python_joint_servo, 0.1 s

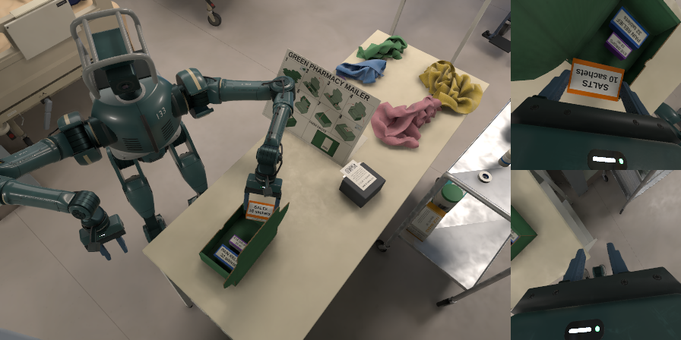R joints 138 53 -123 113 -77 76 56, 459 -244 175, 31 -1 -95, -4 -100 -1, 40. L joints 104 56 -96 101 98 -69 4, 525 219 120, 31 -29 -90, -65 -76 2, 89. Torso joints 315. Base. Camera 994 -70 1248, -46 26 -85, 49 87 0
right.servo_j([2.408, 0.921, -2.153, 1.977, -1.349, 1.318, 0.980])
right.gripper.move(0.040)
left.servo_j([1.814, 0.982, -1.674, 1.762, 1.712, -1.201, 0.072])
left.gripper.move(0.089)
torso.move(0.315)
base.move(0.000, 0.000, 0.000)

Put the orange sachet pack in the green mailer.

left.servo_j([1.781, 0.929, -1.642, 1.699, 1.768, -1.197, -0.104])
left.gripper.move(0.086)
